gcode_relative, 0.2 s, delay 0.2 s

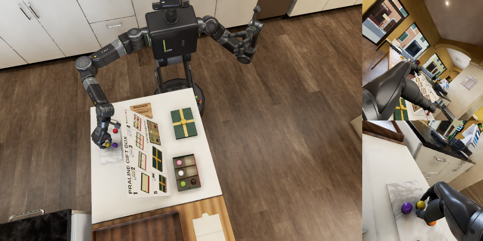R 583 -505 879, 12 2 -99, 65 -76 6, 12, tips 15 27 125, 15 64 125, 6 44 71, -10 40 63, -21 40 57. L 358 225 1232, 9 -99 5, -96 -10 -25, 96, tips 15 12 123, 21 -106 124, 4 -106 125, -13 -107 122, -28 -104 102. Base. Camera 1042 -142 1940, -43 6 -90, 22 97 -4

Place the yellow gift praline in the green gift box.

T1 G91 G1 X3.6 Y-15.4 Z36.7 A-4.0 B-4.4 C-0.8 S0.0
T1 M100 (middle) 0.0 0.0 -1.4
T1 M100 (ring) 0.0 -0.1 -1.4
